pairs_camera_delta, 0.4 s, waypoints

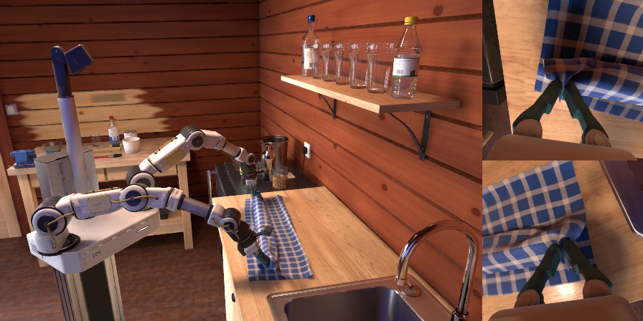R 80 342 1218, 59 76 28, 2 33 -94, 2. L 62 160 1748, 19 89 41, 3 41 -91, 2. Camera 1678, -3 -95 -32

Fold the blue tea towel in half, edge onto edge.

R: position x=-12 y=+1 z=-1 rotation rx=-0.5 ry=-0.6 rz=+1.8 grip=-2 | L: position x=-15 y=+2 z=+1 rotation rx=-1.8 ry=-0.6 rz=+1.8 grip=-2
